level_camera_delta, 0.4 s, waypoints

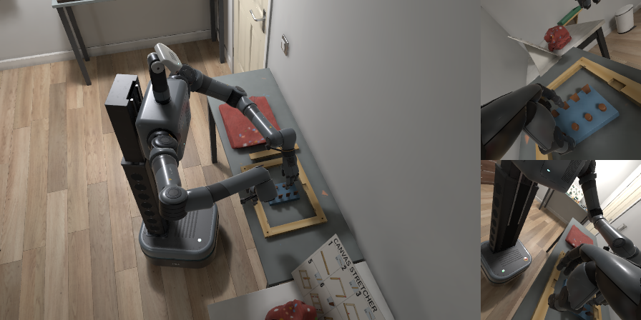R 71 1381 863, -1 100 0, -25 -1 97, 48, tips 16 15 123, 26 79 125, 6 79 125, -16 80 121. L 241 1500 1029, 0 100 0, -26 0 96, 39, tips 17 -10 124, 27 -86 125, 6 -44 75, -13 -41 67. Base. Camera 1575, 1 79 61, 100 -2 0

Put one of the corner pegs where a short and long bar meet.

R500500500500500500499i500501500m500499500r500500500 L500506499500500500477t500486500i499517500m500500500r500500500 B500500500
